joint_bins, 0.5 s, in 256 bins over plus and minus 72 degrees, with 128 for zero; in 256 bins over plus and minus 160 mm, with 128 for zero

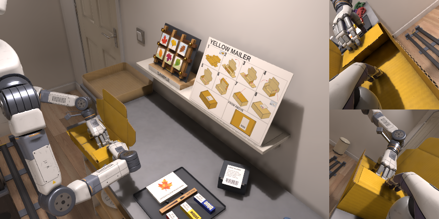R joints -5 26 -9 93 88 -72 -87, 384 -144 882, 6 44 -89, 13 89 45, 96, tips 15 -12 123, 21 106 124, 4 106 126, -12 107 121, -28 105 102. L joints 17 28 -51 93 61 -57 -54, 388 44 835, 1 -3 -100, -3 100 -3, 96, tips 15 13 123, 21 -106 124, 4 -108 125, -13 -107 121, -28 -105 102. Torso joints 870. Base. Camera -53 -1118 1899, 49 65 -58, 79 -61 -1

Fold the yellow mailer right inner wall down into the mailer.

139 128 123 115 133 116 117 255 128 128 128 128 128 128 128 128 128 128 128 128 128 128 128 128 128 128 128 128 128 128 239 128 128 128 128 128 128 128 128 128 128 128 128 128 128 128 128 128 128 128
